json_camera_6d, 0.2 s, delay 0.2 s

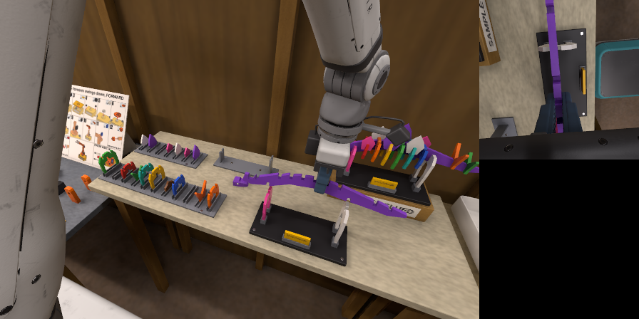R 167 52 465, -1 79 61, -37 56 -74, 8. Base. Camera 471, 1 -79 -61
{"arm": {"position": [0.167, 0.052, 0.465], "rotation": [0.930, 0.227, -0.288, -0.367, 0.564, -0.740], "gripper": 0.008}, "base": [0.000, 0.000, 0.000]}

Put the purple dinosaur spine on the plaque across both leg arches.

{"arm": {"position": [0.170, 0.061, 0.466], "rotation": [0.930, 0.228, -0.287, -0.366, 0.565, -0.740], "gripper": 0.000}, "base": [0.000, 0.000, 0.000]}
